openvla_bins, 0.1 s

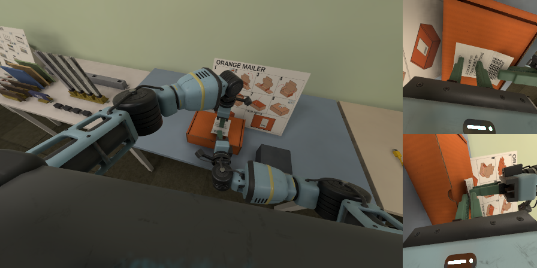R 80 2 597, 6 -68 73, 5 -73 -68, 6. L 101 -56 639, 1 58 82, -28 79 -55, 28. Base. Head 10 55. Camera 1340, 0 -58 -82

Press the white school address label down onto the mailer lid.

125 134 120 128 128 128 19 128 128 128 128 128 128 64 128 128 128 128 128
